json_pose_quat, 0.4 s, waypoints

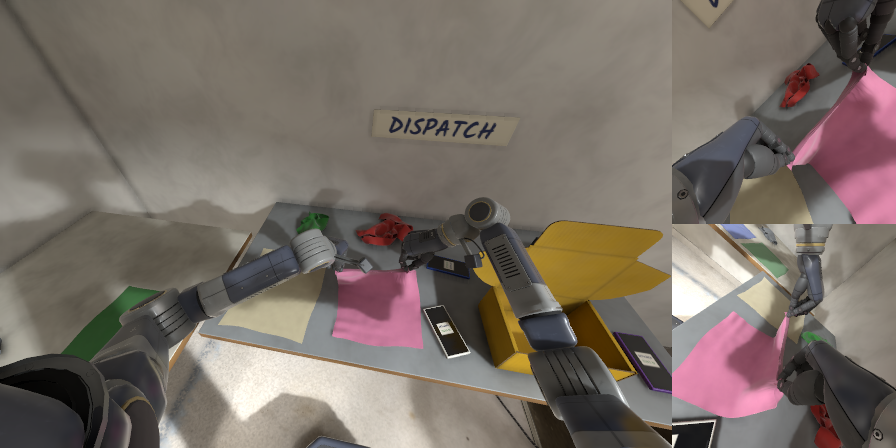R 560 -117 145, 4 1 -100, 6 100 1, 0, tips 14 48 122, 17 58 124, 7 45 63, -10 43 56, -22 42 51. L 530 82 135, 5 0 -100, -99 16 -5, 0, tips 13 -50 123, 22 -50 126, 3 -52 128, -13 -47 122, -28 -49 109. Base. Head 10 42. Camera 117 15 684, 73 13 -67, 17 -98 0
{"right": {"position": [0.560, -0.117, 0.145], "rotation": [0.022, 0.029, 0.999, 0.004], "gripper": 0.000, "thumb": [0.014, 0.048, 0.122], "index": [0.017, 0.058, 0.124], "middle": [0.007, 0.045, 0.063], "ring": [-0.010, 0.043, 0.056], "little": [-0.022, 0.042, 0.051]}, "left": {"position": [0.530, 0.082, 0.135], "rotation": [0.020, -0.649, 0.760, -0.015], "gripper": 0.000, "thumb": [0.013, -0.050, 0.123], "index": [0.022, -0.050, 0.126], "middle": [0.003, -0.052, 0.128], "ring": [-0.013, -0.047, 0.122], "little": [-0.028, -0.049, 0.109]}, "base": [0.000, 0.000, 0.000], "head": [0.175, 0.735]}

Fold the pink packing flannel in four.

{"right": {"position": [0.533, -0.124, 0.110], "rotation": [0.003, 0.011, 1.000, 0.001], "thumb": [0.021, 0.085, 0.097], "index": [0.024, 0.021, 0.101], "ring": [-0.011, 0.043, 0.055], "little": [-0.021, 0.042, 0.050]}, "left": {"position": [0.501, 0.078, 0.106], "rotation": [0.000, -0.662, 0.749, 0.001], "thumb": [0.022, -0.090, 0.097], "index": [0.018, -0.024, 0.112], "middle": [0.005, -0.034, 0.118], "ring": [-0.013, -0.048, 0.122], "little": [-0.028, -0.050, 0.109]}}
